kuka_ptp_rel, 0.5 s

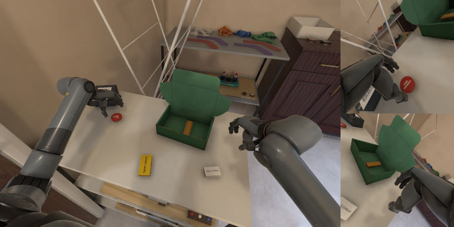R joints 16 39 -28 132 27 -79 28, 515 -115 928, 10 4 -99, 90 42 10, 52, tips 17 13 124, 27 81 125, 6 81 124, -13 40 67. L joints 9 41 14 98 55 -76 -20, 567 456 871, 4 -3 -100, -95 32 -5, 73, tips 17 -2 124, 28 -91 125, 6 -91 124, -13 -40 66. Torso joints 626. Base. Head 17 45. Camera 128 25 1383, 68 21 -70, 29 -96 0

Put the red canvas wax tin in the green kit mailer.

R: PTP_REL {A1 0.08, A2 -0.03, A3 -0.07, A4 -0.03, A5 -0.04, A6 -0.05, A7 0.04}
R: GRIP(52.0)
L: PTP_REL {A1 -0.88, A2 -1.56, A3 -1.40, A4 -2.29, A5 -1.00, A6 3.25, A7 -1.93}
L: GRIP(70.0)
L: SET_thumb({thumb_x -0.1, thumb_y -2.2, thumb_z 0.1})
L: SET_index({index_x 0.2, index_y 3.2, index_z 0.0})
L: SET_middle({middle_x 0.0, middle_y 3.2, middle_z 0.0})
